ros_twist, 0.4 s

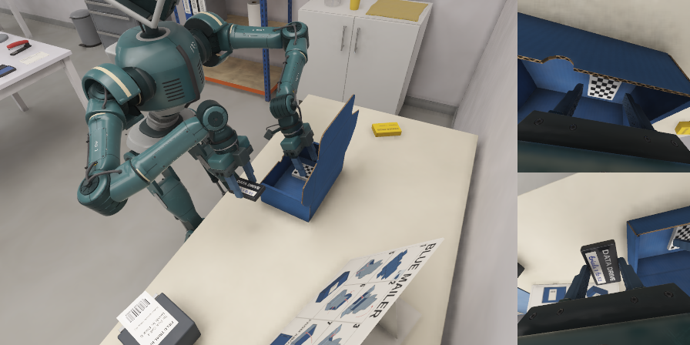R 481 -206 145, 34 -1 -94, 0 100 -1, 51. L 547 36 48, 43 0 -90, -1 100 0, 72. Base. Camera 849 -643 762, -42 57 -71, 84 54 -6

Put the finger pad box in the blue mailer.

right_twist: {linear: {x: 0.000, y: 0.000, z: 0.000}, angular: {x: 0.00, y: 0.00, z: 0.00}}
right_gripper: {position: 0.042}
left_twist: {linear: {x: 0.007, y: 0.121, z: 0.153}, angular: {x: -0.01, y: 0.00, z: 0.17}}
left_gripper: {position: 0.076}
cmd_vel: {linear: {x: 0.000, y: 0.000}, angular: {z: 0.000}}
